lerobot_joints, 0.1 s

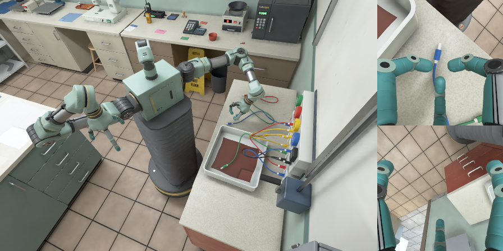R joints 163 69 -106 123 -110 162 116, 218 -344 441, 0 0 -100, 57 82 0, 142, tips 0 -82 147, 71 41 147, -71 41 147. L joints 85 78 -100 108 142 -96 62, 324 368 83, -29 -39 -88, -94 -7 34, 26, tips 0 21 133, 18 -11 132, -18 -10 132. Torso joints 433. Base. Camera 852 -349 1132, -51 33 -79, 63 77 -8
{"right_j1.pos": 163.2, "right_j2.pos": 69.0, "right_j3.pos": -106.5, "right_j4.pos": 122.7, "right_j5.pos": -109.7, "right_j6.pos": 162.3, "right_j7.pos": 115.9, "right_grip.pos": 100, "right_thumb_x.pos": 0.0, "right_thumb_y.pos": -81.8, "right_thumb_z.pos": 146.7, "right_index_x.pos": 70.7, "right_index_y.pos": 40.8, "right_index_z.pos": 146.7, "right_middle_x.pos": -70.7, "right_middle_y.pos": 40.8, "right_middle_z.pos": 146.7, "left_j1.pos": 84.9, "left_j2.pos": 78.3, "left_j3.pos": -100.5, "left_j4.pos": 107.8, "left_j5.pos": 142.3, "left_j6.pos": -96.2, "left_j7.pos": 61.5, "left_grip.pos": 18, "left_thumb_x.pos": 0.0, "left_thumb_y.pos": 21.1, "left_thumb_z.pos": 132.6, "left_index_x.pos": 18.1, "left_index_y.pos": -10.6, "left_index_z.pos": 132.3, "left_middle_x.pos": -17.6, "left_middle_y.pos": -10.4, "left_middle_z.pos": 132.3, "t1.pos": 433.3, "forward.pos": 0.0, "left.pos": 0.0, "turn_left.pos": 0.0}

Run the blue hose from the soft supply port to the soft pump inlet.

{"right_j1.pos": 163.0, "right_j2.pos": 69.2, "right_j3.pos": -106.3, "right_j4.pos": 122.9, "right_j5.pos": -109.6, "right_j6.pos": 162.1, "right_j7.pos": 116.2, "right_grip.pos": 100, "right_thumb_x.pos": 0.0, "right_thumb_y.pos": -81.8, "right_thumb_z.pos": 146.7, "right_index_x.pos": 70.7, "right_index_y.pos": 40.8, "right_index_z.pos": 146.8, "right_middle_x.pos": -70.7, "right_middle_y.pos": 40.8, "right_middle_z.pos": 146.8, "left_j1.pos": 84.2, "left_j2.pos": 76.6, "left_j3.pos": -104.0, "left_j4.pos": 104.2, "left_j5.pos": 144.6, "left_j6.pos": -93.7, "left_j7.pos": 83.3, "left_grip.pos": 18, "left_thumb_x.pos": 0.0, "left_thumb_y.pos": 21.2, "left_thumb_z.pos": 132.5, "left_index_x.pos": 17.9, "left_index_y.pos": -10.7, "left_index_z.pos": 132.2, "left_middle_x.pos": -17.6, "left_middle_y.pos": -10.5, "left_middle_z.pos": 132.2, "t1.pos": 434.4, "forward.pos": 0.0, "left.pos": 0.0, "turn_left.pos": 0.0}
